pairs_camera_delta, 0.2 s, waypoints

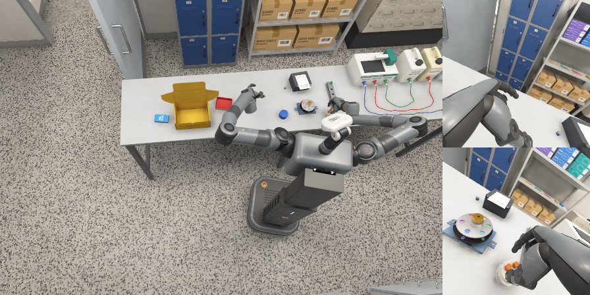R 732 -258 1916, -13 37 92, -2 -93 37, 22, tips 17 20 123, 26 73 125, 6 44 74, -13 40 67. L 232 -354 1815, 65 -18 74, 62 69 -38, 53, tips 17 1 123, 28 -93 125, 6 -44 75, -13 -40 67. Base. Camera 2639, 3 -38 -93

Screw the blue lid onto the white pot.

R: position x=-20 y=+6 z=-11 rotation rx=+0.3 ry=-3.0 rz=-7.4 grip=+23 thumb thumb_x=+0 thumb_y=-18 thumb_z=+0 index index_x=+2 index_y=+17 index_z=+0 middle middle_x=+0 middle_y=+0 middle_z=+0 ring ring_x=+0 ring_y=+0 ring_z=+0 | L: position x=+0 y=+0 z=+0 grip=-1 thumb thumb_x=+0 thumb_y=+0 thumb_z=+0 index index_x=+0 index_y=+0 index_z=+0 middle middle_x=+0 middle_y=+0 middle_z=-1 ring ring_x=+0 ring_y=+0 ring_z=+0 | base forward=+0 left=+0 turn_left=+0.0
